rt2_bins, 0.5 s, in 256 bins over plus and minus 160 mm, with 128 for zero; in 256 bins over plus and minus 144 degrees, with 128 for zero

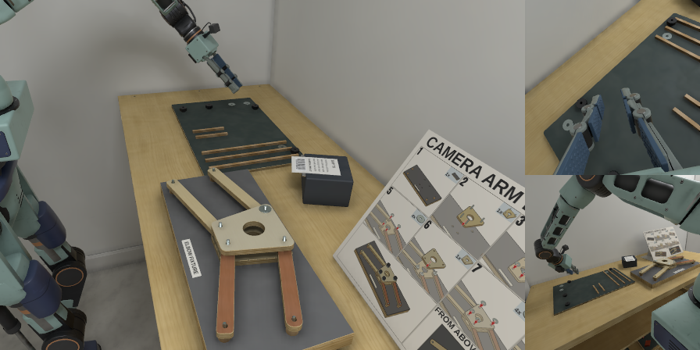R 667 263 121, 58 -37 -72, -53 -85 1, 30. Base. Camera 302 -897 541, 33 78 -53, 93 -36 5

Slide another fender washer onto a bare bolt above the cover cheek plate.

0 142 200 99 128 128 136 199 128 128 128
